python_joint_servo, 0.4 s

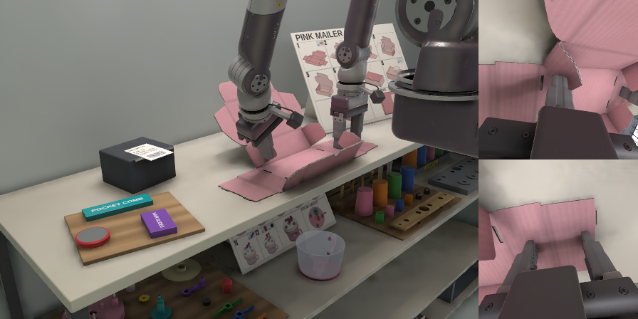R joints -4 61 -1 108 0 11 3, 440 -161 15, 0 0 -100, 3 -100 0, 64. L joints 2 28 59 73 79 27 -73, 470 104 46, 23 -43 -87, 0 -90 44, 0. Torso joints 798. Base. Camera -221 797 404, 70 -62 -36, -67 -74 -3
right.servo_j([-0.073, 1.067, -0.010, 1.885, -0.006, 0.200, 0.047])
right.gripper.move(0.064)
left.servo_j([0.032, 0.497, 1.031, 1.271, 1.374, 0.464, -1.267])
left.gripper.move(0.000)
torso.move(0.798)
base.move(0.000, 0.000, 0.000)

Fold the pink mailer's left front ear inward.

right.servo_j([-0.074, 1.095, -0.005, 1.866, -0.008, 0.189, 0.061])
left.servo_j([0.205, 0.353, 1.142, 1.404, 1.288, 0.437, -1.396])
torso.move(0.797)
